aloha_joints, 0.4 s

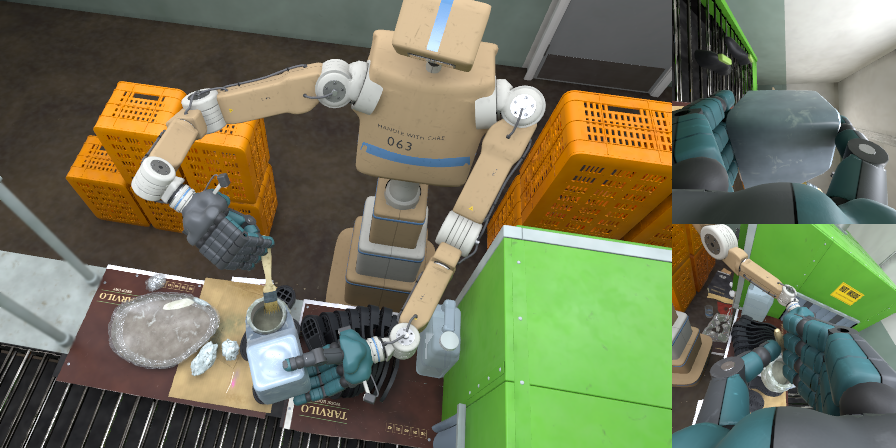R joints 24 76 90 132 -81 0, 514 -349 509, 25 85 -47, 89 -2 45, 1, tips 0 -18 180, 43 9 183, 14 9 183, -14 9 183, -43 9 183. L joints 51 -9 43 -92 44 -90, 734 -217 341, 44 -90 -1, -2 -2 100, 136, tips 0 82 181, 43 -80 184, 14 -80 184, -14 -80 184, -43 -80 184. Torso joints 687. Camera 980 -105 1480, -50 -7 -86, -16 99 2
[0.890, -0.166, 0.757, -1.607, 0.760, -1.566, 0.87, 0.000, 0.082, 0.181, 0.043, -0.080, 0.184, 0.014, -0.080, 0.184, -0.014, -0.080, 0.184, -0.043, -0.080, 0.184, 0.413, 1.322, 1.566, 2.305, -1.421, 0.001, 0.01, 0.000, -0.018, 0.180, 0.043, 0.009, 0.183, 0.014, 0.009, 0.183, -0.014, 0.009, 0.183, -0.043, 0.009, 0.183, 0.687]

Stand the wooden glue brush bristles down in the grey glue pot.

[0.892, -0.165, 0.752, -1.595, 0.759, -1.563, 0.78, 0.000, 0.067, 0.185, 0.043, -0.072, 0.186, 0.014, -0.070, 0.186, -0.014, -0.070, 0.186, -0.043, -0.070, 0.186, 0.255, 1.340, 1.600, 2.361, -1.300, -0.146, 0.00, 0.000, -0.016, 0.179, 0.043, 0.008, 0.182, 0.014, 0.008, 0.183, -0.014, 0.008, 0.182, -0.043, 0.008, 0.182, 0.687]
